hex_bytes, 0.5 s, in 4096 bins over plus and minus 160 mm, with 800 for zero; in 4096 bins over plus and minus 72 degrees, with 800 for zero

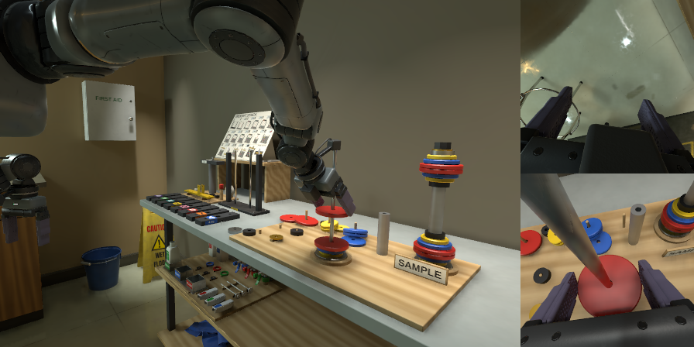R 187 161 701, 54 71 45, 65 -1 -76, 83. L -657 287 780, 0 100 0, 99 0 -16, 94. Base. Camera 309, 0 12 99, 100 -1 0

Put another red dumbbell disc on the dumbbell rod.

598805A7180080080000F800800800800800800000800800800
